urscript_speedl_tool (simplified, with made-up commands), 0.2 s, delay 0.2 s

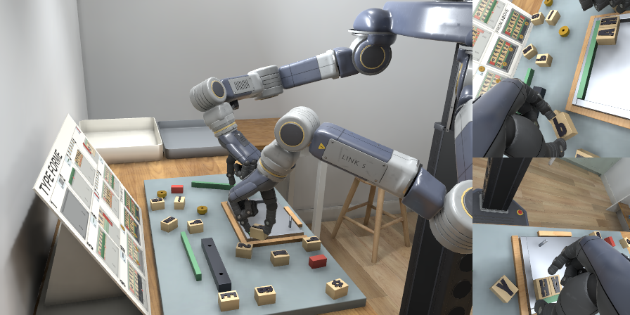R 27 431 980, -10 99 5, 91 11 -41, 23, tips 15 20 124, 16 74 125, 6 43 74, -10 40 66, -21 39 59. L 52 430 761, 15 98 -8, 86 -17 -48, 16, tips 15 -25 124, 15 -68 125, 7 -44 65, -9 -41 57, -21 -40 52. Base. Camera 518, 1 35 94, 100 -3 0

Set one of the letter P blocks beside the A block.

right: speedl(in_tool([0.043, -0.070, 0.007, -0.22, 0.05, 1.46]), a=5)
right: rq_move(192)
right: set_thumb([0.000, 0.000, 0.000])
right: set_index([0.000, 0.000, 0.000])
right: set_middle([0.000, 0.000, 0.000])
right: set_ring([0.000, 0.000, 0.000])
right: set_little([0.000, 0.000, 0.000])
left: speedl(in_tool([0.067, -0.087, -0.013, -0.06, -0.28, 1.56]), a=5)
left: rq_move(252)
left: set_thumb([0.000, 0.000, 0.000])
left: set_index([0.000, 0.000, 0.000])
left: set_middle([0.000, -0.005, -0.006])
left: set_ring([-0.001, -0.006, -0.003])
left: set_little([0.000, 0.000, 0.000])
set_base([0.000, 0.000, 0.00])
